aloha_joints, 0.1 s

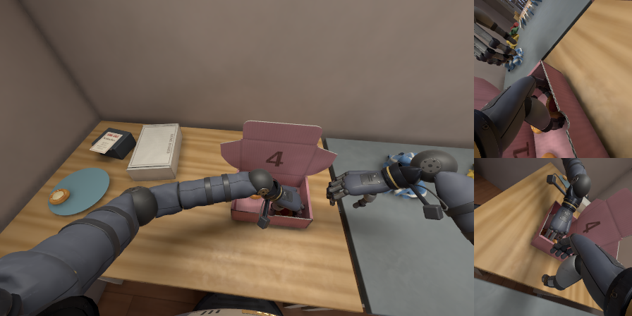R joints 6 58 -7 110 92 -81 -60, 407 -307 129, 1 0 -100, 15 99 0, 52, tips 15 13 124, 21 80 125, 4 81 125, -12 81 121, -27 83 109. L joints 48 8 -80 87 53 -52 -24, 422 -148 22, 17 -1 -99, 7 100 0, 55, tips 15 -12 124, 24 -84 126, 6 -80 125, -9 -40 64, -21 -39 58. Torso joints 748. Base. Head 3 50. Camera 127 4 655, 64 3 -77, 5 -100 0
[0.840, 0.145, -1.400, 1.521, 0.929, -0.912, -0.413, 0.57, 0.015, -0.012, 0.124, 0.024, -0.084, 0.126, 0.006, -0.080, 0.125, -0.009, -0.040, 0.064, -0.021, -0.039, 0.058, 0.113, 1.016, -0.120, 1.917, 1.601, -1.418, -1.049, 0.54, 0.015, 0.013, 0.124, 0.021, 0.080, 0.125, 0.004, 0.081, 0.125, -0.012, 0.081, 0.121, -0.027, 0.083, 0.109, 0.748, 0.000, 0.000, 0.000, 0.053, 0.874]

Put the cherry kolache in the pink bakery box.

[0.835, 0.148, -1.401, 1.520, 0.925, -0.906, -0.414, 0.56, 0.015, -0.013, 0.124, 0.024, -0.083, 0.126, 0.006, -0.080, 0.124, -0.009, -0.040, 0.064, -0.021, -0.039, 0.058, 0.113, 1.016, -0.120, 1.917, 1.601, -1.418, -1.049, 0.54, 0.015, 0.014, 0.124, 0.021, 0.080, 0.125, 0.004, 0.081, 0.125, -0.012, 0.080, 0.121, -0.028, 0.083, 0.109, 0.748, 0.000, 0.000, 0.000, 0.052, 0.874]
